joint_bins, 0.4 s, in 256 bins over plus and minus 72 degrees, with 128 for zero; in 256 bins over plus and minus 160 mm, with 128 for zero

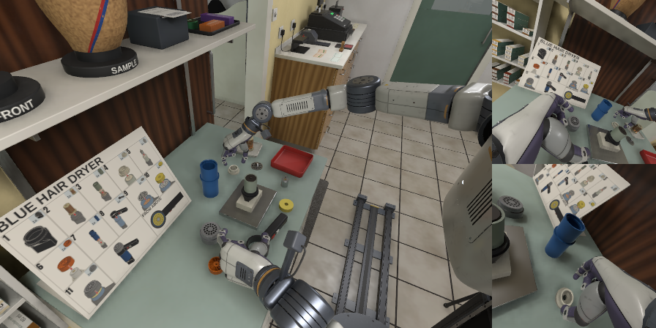R joints 73 31 -91 51 104 -39 -31, 722 -213 61, 0 0 -100, 76 65 0, 35, tips 15 12 124, 15 82 125, 6 44 71, -10 41 61, -22 39 56. L joints -3 15 4 129 42 -61 51, 503 151 201, 30 -83 -48, -94 -34 0, 51, tips 15 -2 125, 15 -92 125, 6 -44 74, -9 -40 66, -21 -39 59. Torso joints 801. Base. Camera 364 458 688, 32 -70 -64, -90 -44 3

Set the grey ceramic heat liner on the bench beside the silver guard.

144 139 115 168 105 130 173 97 128 128 128 128 128 128 128 128 129 128 128 130 129 128 129 138 125 101 115 103 142 147 136 128 128 128 128 128 128 128 128 128 127 128 128 128 128 128 128 128 128 128
